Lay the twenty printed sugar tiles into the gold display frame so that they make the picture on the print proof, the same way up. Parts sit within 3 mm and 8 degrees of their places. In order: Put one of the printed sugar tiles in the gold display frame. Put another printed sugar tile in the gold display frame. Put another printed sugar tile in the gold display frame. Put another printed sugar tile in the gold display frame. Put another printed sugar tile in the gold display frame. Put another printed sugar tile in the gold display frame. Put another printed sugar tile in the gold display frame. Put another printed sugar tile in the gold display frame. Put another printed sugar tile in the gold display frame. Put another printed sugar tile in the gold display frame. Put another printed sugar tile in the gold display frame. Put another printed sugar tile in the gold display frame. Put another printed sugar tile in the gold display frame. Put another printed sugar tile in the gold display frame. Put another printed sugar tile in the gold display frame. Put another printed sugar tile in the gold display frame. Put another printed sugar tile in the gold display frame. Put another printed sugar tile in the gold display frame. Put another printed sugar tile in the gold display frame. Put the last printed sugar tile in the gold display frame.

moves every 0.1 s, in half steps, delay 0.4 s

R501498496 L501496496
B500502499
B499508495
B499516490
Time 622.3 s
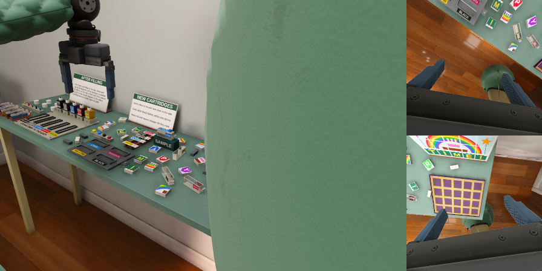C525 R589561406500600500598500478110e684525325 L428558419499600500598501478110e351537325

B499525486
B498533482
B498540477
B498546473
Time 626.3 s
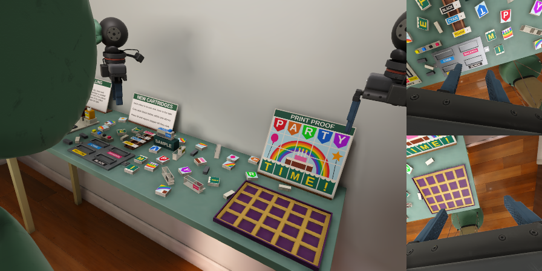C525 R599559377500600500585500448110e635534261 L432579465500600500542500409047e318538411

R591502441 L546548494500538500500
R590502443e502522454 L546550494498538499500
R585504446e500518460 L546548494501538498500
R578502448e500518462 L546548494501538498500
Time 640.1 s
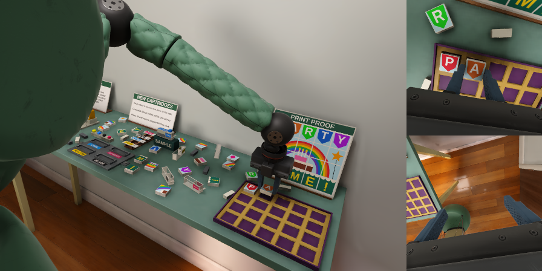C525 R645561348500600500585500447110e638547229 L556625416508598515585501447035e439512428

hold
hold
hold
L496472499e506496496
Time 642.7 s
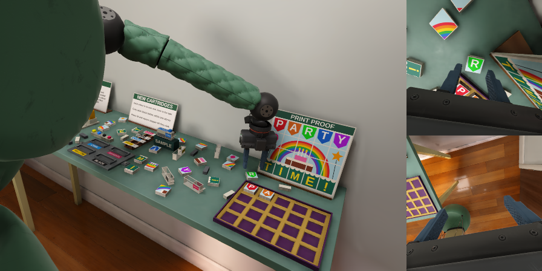C525 R645561348500600500585500447110e638547229 L549621443500600500600500503047e431518433

hold
hold
hold
hold
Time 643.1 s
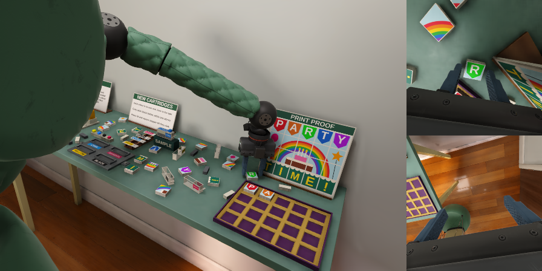C525 R645561348500600500585500447110e638548229 L550628443499600500600501504047e433522434

hold
L498494499500500500495
L496490499
L496474499
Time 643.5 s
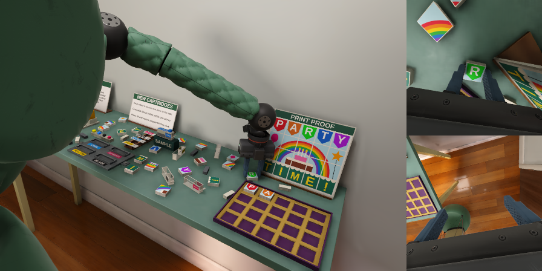C525 R645561348500600500585500447110e638548229 L549629443500600500600500504035e433522434

L496454499
L504446487500506500500
L514458469500516500500e524492491
L526474445500526500500e539498490
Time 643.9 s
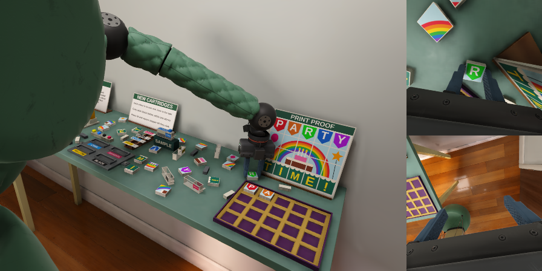C525 R645561348500600500585500447110e638548229 L550629443500600500600500504035e433521434

L538484430500532500500e550504489
L541494421500534500500e556512489
L543496415500536500500e561514488
L540498416500534500500e558516490
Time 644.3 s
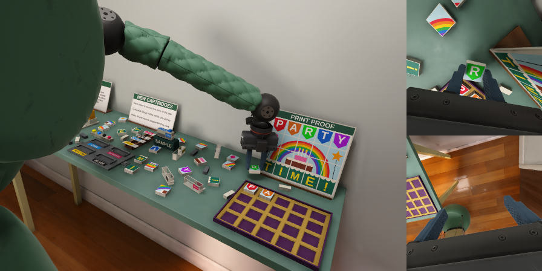C525 R645560348500600500585500447110e638548229 L551620441500600500600500499035e432518433

L538500422500534500500e558518490
L532508435498534499500e553524492
L524520451498534499500
L515522467500528500500
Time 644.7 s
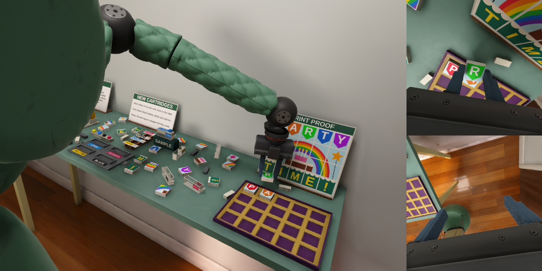C525 R645561348500600500585500447110e638548229 L559619425500600501597501476035e441517430

L505512485501514498500
hold
hold
L498496499500500500500
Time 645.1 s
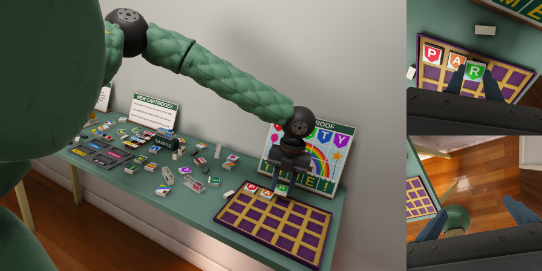C525 R645561348500600500585500447110e638547229 L566621412499600500588501453035e449519428

L498506499
L500522500
L497528501
L497522501
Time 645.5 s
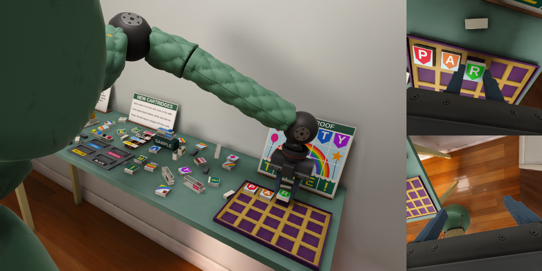C525 R645561348500600500585500447110e638547229 L567623410500600500585500448035e450520428

L496508499500500500510
L496502499500500500504
L498498499
hold
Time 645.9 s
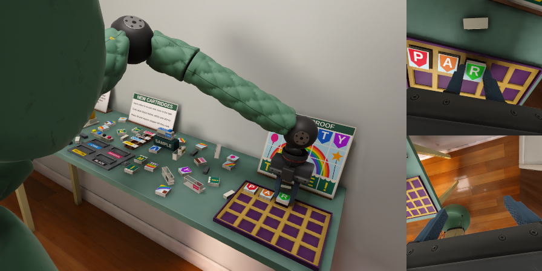C525 R645561348500600500585500447110e638547229 L568627410500600500585500448035e451523429

hold
hold
L498472499e508494494
L494450500500498500500e501484492
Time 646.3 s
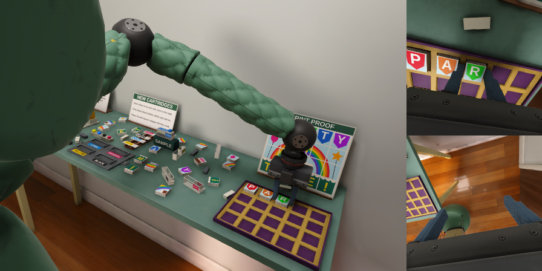C525 R645561348500600500585500447110e638547229 L567628410500600500585500448039e452524429

L477452512500488500500e484484499
L453474527500476500508e466490508
L431484545500468500500e447490514
L415484554500462500500e434488516
L407486558500460500500e425488516
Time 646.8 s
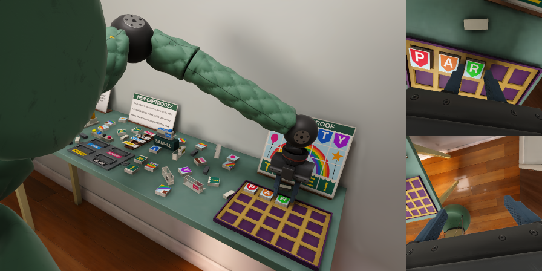C525 R645561348500600500585500447110e638547229 L568624410500600500585500448039e451520428

L410486557500460500500e426490514
L410488557500462500500e429494512
L410488557500462500500e427494510
L407490558500460500500e418516519
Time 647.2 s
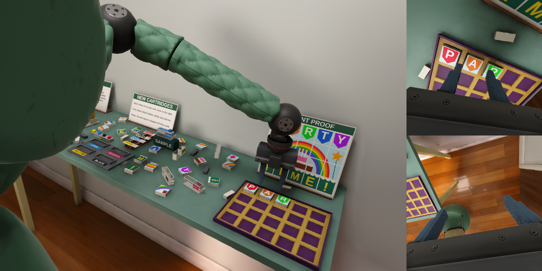C525 R645561348500600500585500447110e638547229 L555620418500600500594500466047e438516430

L407490558500460500500e414534526
L407494558500462500500e415536523
L407492558500462500500e413546522
L410492557500462500500e417542515
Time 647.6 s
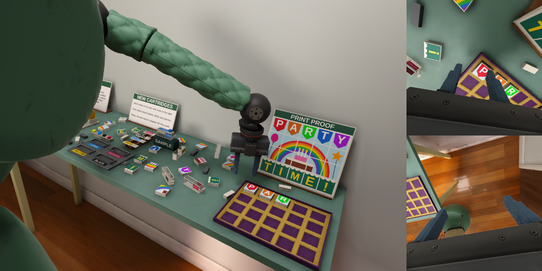C525 R645561348500600500585500447110e638548229 L537618430500600500600500493047e420512432

L410494557499462502500e424532509
L410492555501462503500e421544510
L410494555502462501500
L407496558500460500500
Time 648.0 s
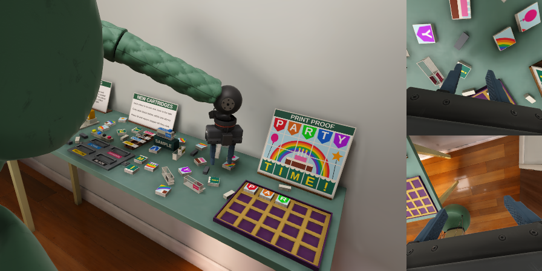C525 R645561348500600500585500447110e638548229 L519616442500600500598499521047e399517436

L407496558500460500500e427536497
L407496558500460500500e427548499
L410498557500462500500
L407500558500462500500
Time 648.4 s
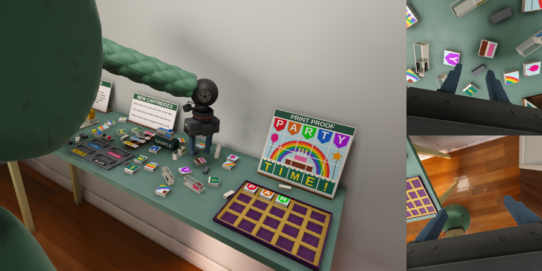C525 R645561348500600500585500447110e638548229 L501615453500600501588500547047e380525437

L412502556500462500500e442536490
L416510552500462500500e447550493
L423518549500462500500
L436522540500462500500
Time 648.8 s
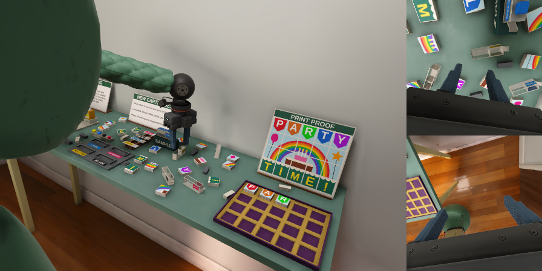C525 R645561348500600500585500447110e638548229 L483615465500600500572500570047e362532435

L455518527502464501500
L477510513501476503500
hold
L498498499
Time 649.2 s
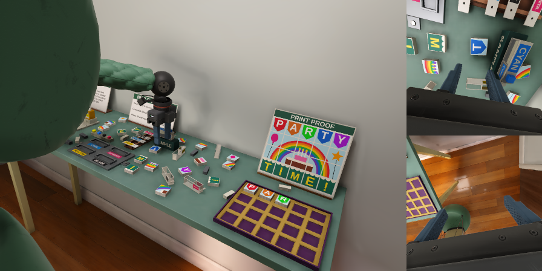C525 R645561348500600500585500447110e638548229 L466617476500600500551500586047e348540432

hold
L498502499
L498522499
L498544499501502498500
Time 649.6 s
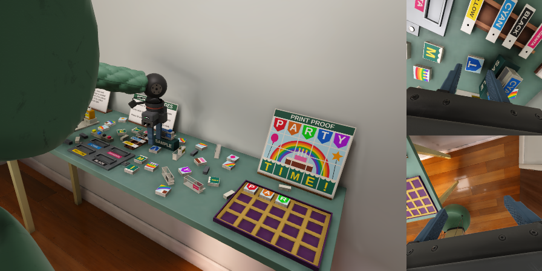C525 R645561348500600500585500447110e638548229 L460620480499600500535500594047e345542431

L498544499e515514511
L498528499500500500484
L498510499500500500500
hold
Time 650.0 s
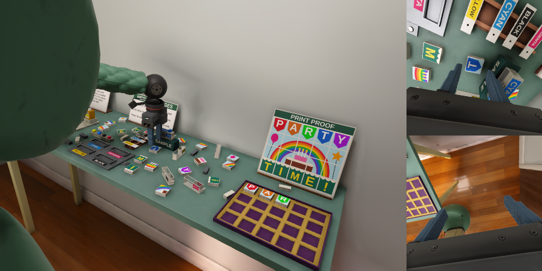C525 R645561348500600500585500447110e638548229 L460622480499600501535500594047e345543431

L498496499
hold
hold
L498496499500500500495
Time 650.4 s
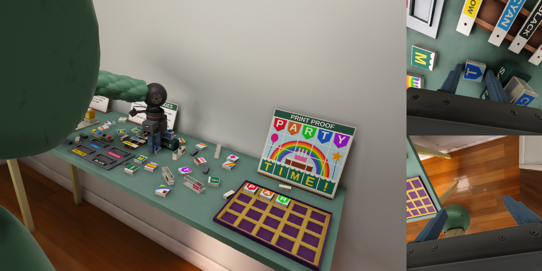C525 R645561348500600500585500447110e638548229 L460629481500600500535500594037e346545432

L499492497
L499484497
L499466497
L501450496500502500500
L522450484500514500500
L546464469500526500500e544478514
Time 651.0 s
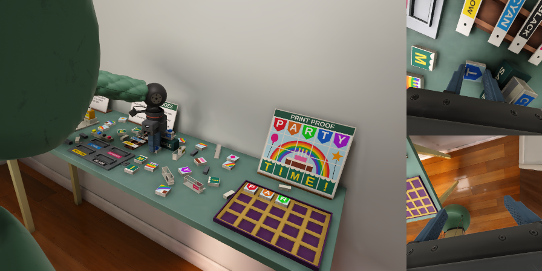C525 R645561348500600500585500447110e638548229 L460629481500600500535500594035e346545432

L571482452500534500500e564478523
L589488441500538500500e575480527
L597494435500542500500e587482529
L598492433500542500500e590486527
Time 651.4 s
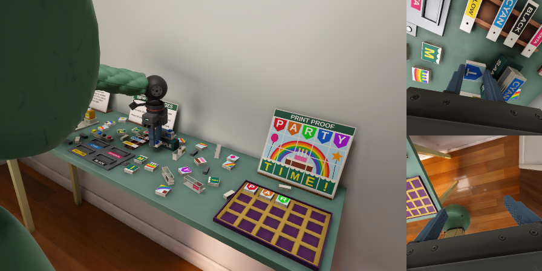C525 R645560348500600500585500447110e638548229 L462621479500600500539500592035e346543432

L595494434498542499500e591490525
L595494436499542497500e593492524
L595494436501542498500e596492521
L595494434501540498500e597496519
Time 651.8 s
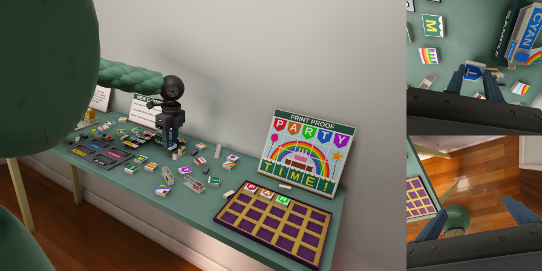C525 R645561348500600500585500447110e638548229 L478618469499600501561500579035e358538436

L593496436500540500500e602498517
L595496436498542499500e607500514
L595496436500542500500e608502510
L592498437501540498500e605506507
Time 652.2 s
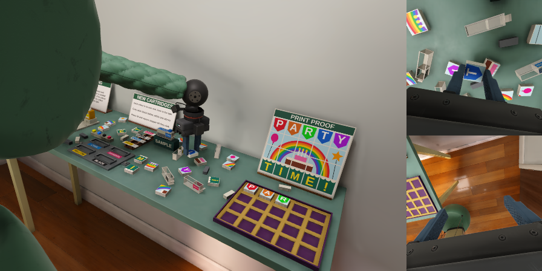C525 R645561348500600500585500447110e638548229 L498618455500600501582500557035e375535440

L595498436501540498500e608508504
L595498436499542497500e611508501
L595500436500542500500e613512497
L595502436500540500500e611518494
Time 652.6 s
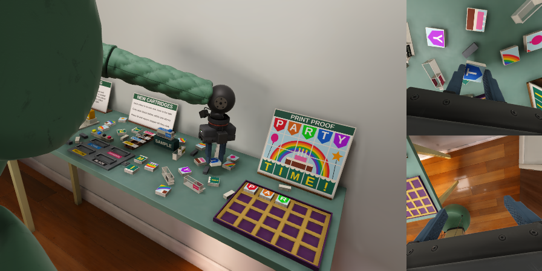C525 R645561348500600500585500447110e638548229 L518617442499600500595501531035e395533442

L595514434500540500500e614524491
L595520436499542497500e614528487
L592518437501542498500e611528482
L591508439501540498500e611528477
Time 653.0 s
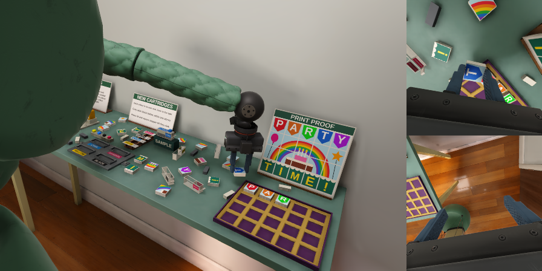C525 R645561348500600500585500447110e638548229 L538618429500600500600500502035e415533442

L589500439501540498500e607526474
L579502444500540500500e595528474
L564502453501542498500e581528476
L547500467501546498500e561528482
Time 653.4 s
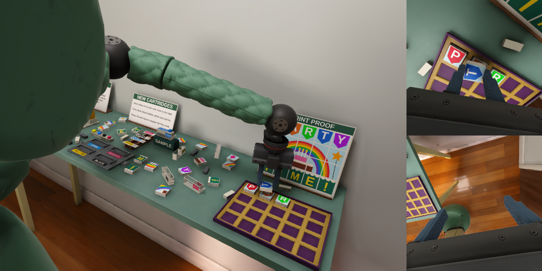C525 R645561348500600500585500447110e638548229 L558622416499600500596501473035e437536439

L524498485499564497500e536530493
L506498494500588500500e519532500
L498496499500600500500e511534504
L496498499500602500500
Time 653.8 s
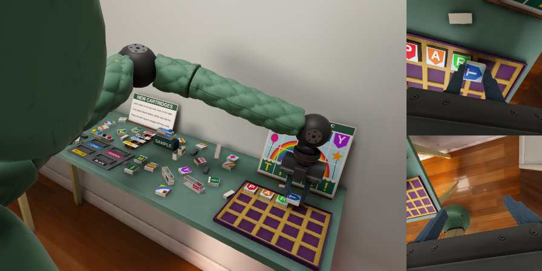C525 R645561348500600500585500447110e638547229 L575623405499600501584501446035e454540434

L498498499500600500500e507532504
L498496499500602500500
L498496499500600500500e510528501
L496498501500596500500
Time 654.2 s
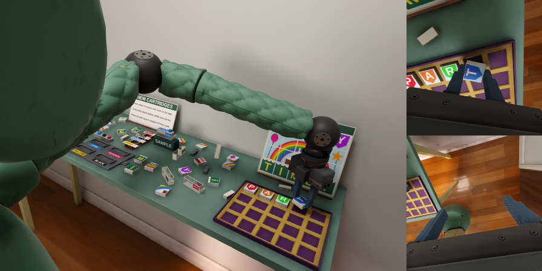C525 R645561348500600500585500447110e638547229 L578623403500600500543500410035e457544434

L497496501501562498500
hold
L496496499500504500500
hold
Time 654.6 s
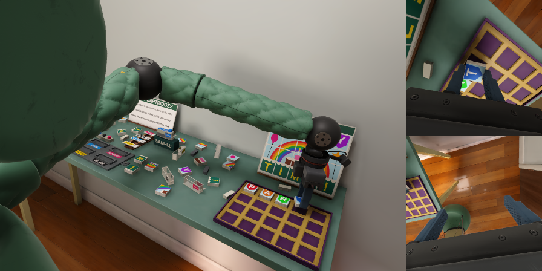C525 R645561348500600500585500447110e638547229 L578623403500600500473500404035e457549435

L499500497
L501514498
L501526498
L499526497e516520497
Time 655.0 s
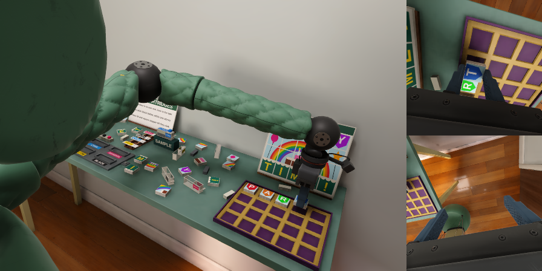C525 R645561348500600500585500447110e638548229 L578623403500600500448500415035e457550435

L498514499501500498510
L498504499501502498504
hold
L499498502500500500500
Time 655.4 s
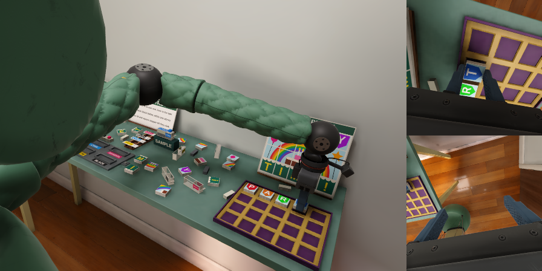C525 R645561348500600500585500447110e638548229 L579627403500600500448500415035e457552435

hold
L498498499
hold
hold
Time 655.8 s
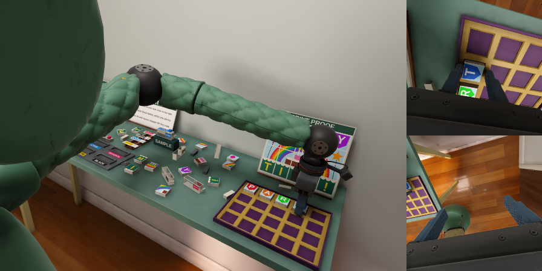C525 R645560348500600500585500447110e638548229 L578628402500600500447500415039e457553435

L496470499
L493448502500498500500
L473454512500490500500e482482505
L446478522500480500508e457488515
L416488538500472500500e431494526
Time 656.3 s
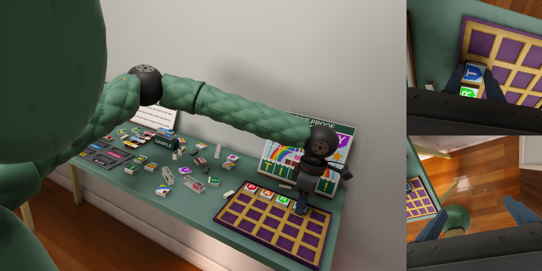C525 R645561348500600500585500447110e638548229 L579628403500600500447500415039e458553435

L398490547500470500500e410498530
L391490551500468500500e400496528
L391488549500468500500e400496524
L389488550500468500500e396498521
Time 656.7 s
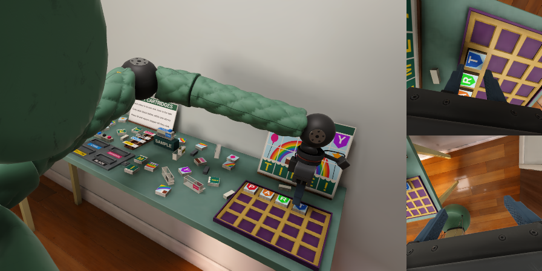C525 R645561348500600500585500447110e638547229 L572621406500600500455500410039e447548439

L391492551499470502500e398504517
L390496552499468502500e401506512
L391498551499468502500e398508509
L389500550500468500500e396508504
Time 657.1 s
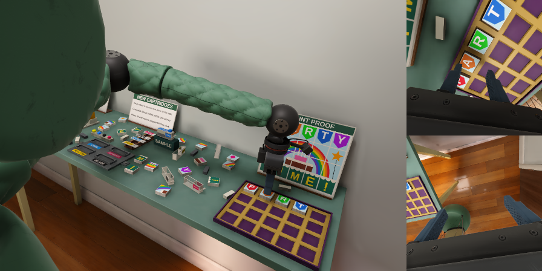C525 R645561348500600500585500447110e638547229 L553620415500600501474501403047e430546443

L391498551500468500500e397510500
L388500552500468500500e396514496
L391502551500468500500e397516492
L396504548500468500500e405514488
